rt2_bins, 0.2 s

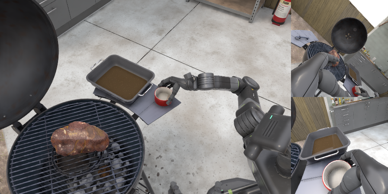R 394 -515 45, 70 16 -70, 22 -98 0, 83, tips 15 -8 124, 21 89 125, 4 90 126, -12 86 122, -27 85 109. L 452 37 318, -17 -97 -19, -99 17 4, 96, tips 15 12 123, 21 -106 124, 4 -106 125, -13 -107 122, -28 -104 102. Camera 627 254 971, -12 -63 -77, -98 18 0

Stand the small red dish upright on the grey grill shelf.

0 128 129 124 128 128 128 73 128 128 128 128 128 128 128 128 128 128 128 128 128 128 128 128 128 128 128 128 128 0 128 128 128 128 128 128 128 128 128 128 128 128 128 128 128
